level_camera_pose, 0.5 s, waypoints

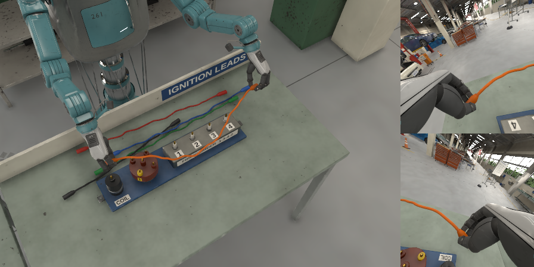R -272 1103 600, 25 97 4, 20 -2 -98, 10, tips 16 34 124, 21 60 125, 4 59 124. L 221 1105 926, -14 97 -21, -79 2 62, 11, tips 14 -35 124, 20 -61 125, 4 -60 125. Base. Camera 1390, 1 84 54, 100 -2 0
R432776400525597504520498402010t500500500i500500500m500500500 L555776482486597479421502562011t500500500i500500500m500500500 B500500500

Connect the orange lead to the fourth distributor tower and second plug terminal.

R443785409575566505507498400000t501522492i499484494m500492496 L526787471465565433412502548000t502478491i500514495m501508497
